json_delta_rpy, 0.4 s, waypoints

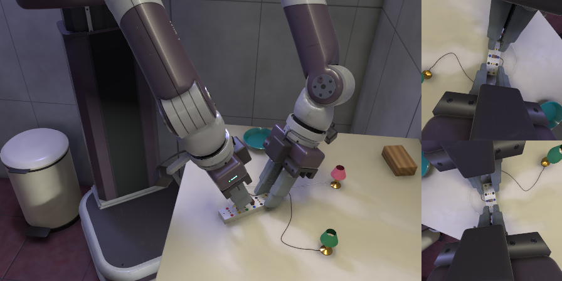R 581 35 41, 1 40 -92, 100 0 1, 9. L 582 95 20, 0 -43 -90, -100 0 0, 24. Camera 1012 -239 551, -71 36 -61, 45 89 1

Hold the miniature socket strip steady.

{"right": {"position": {"x": 0.1, "y": 0.0, "z": -3.1}, "grip": 0.00}, "left": {"position": {"x": -0.4, "y": -0.3, "z": -1.8}, "grip": 0.15}}
